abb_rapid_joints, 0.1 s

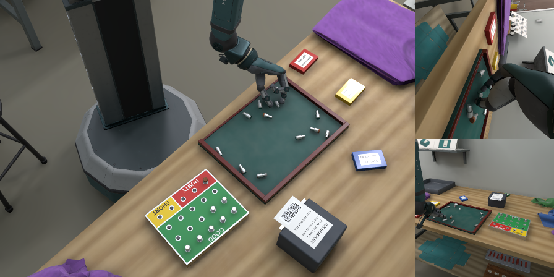R joints -42 82 103 -62 -60, 464 336 22, 72 -5 -69, 7 100 0, 10, tips 15 29 124, 15 64 125, 6 43 74. Torso joints 840. Camera 1164 -145 1133, -50 19 -84, 38 93 -1
MoveAbsJ [-42.1,81.9,103.2,-61.5,-59.8], vmax, fine, tool0;
g_MoveTo 9.6;
Set_thumb [15.0,29.1,124.2];
Set_index [15.5,64.1,125.4];
Set_middle [6.3,43.2,74.4];
Set_torso [839.6];

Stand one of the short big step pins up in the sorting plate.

MoveAbsJ [-42.2,83.0,102.9,-64.0,-61.1], vmax, fine, tool0;
g_MoveTo 8.3;
Set_thumb [14.9,31.1,124.2];
Set_index [15.4,61.5,125.4];
Set_middle [6.3,43.3,74.6];
